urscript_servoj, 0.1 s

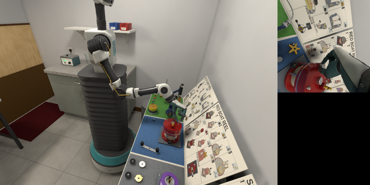R joints 20 7 86 -15 -64 -14, 558 -357 136, 5 -49 -87, 100 9 0, 5, tips 16 32 124, 16 58 124, 7 45 63, -10 42 57, -22 41 51. Torso joints 425. Base. Camera 334 -1015 712, -6 86 -51, 100 8 2
servoj([0.3518, 0.1160, 1.4955, -0.2634, -1.1230, -0.2442])
rq_move(243)
set_thumb([0.016, 0.032, 0.124])
set_index([0.016, 0.058, 0.124])
set_middle([0.007, 0.045, 0.063])
set_ring([-0.010, 0.042, 0.057])
set_little([-0.022, 0.041, 0.051])
set_torso([0.425])
set_base([0.000, 0.000, 0.0000])

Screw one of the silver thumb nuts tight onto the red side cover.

servoj([0.3669, 0.1066, 1.4641, -0.3201, -1.1291, -0.1863])
rq_move(255)
set_thumb([0.020, 0.063, 0.110])
set_index([0.022, 0.031, 0.111])
set_little([-0.021, 0.041, 0.052])
set_base([0.000, 0.000, -0.0004])
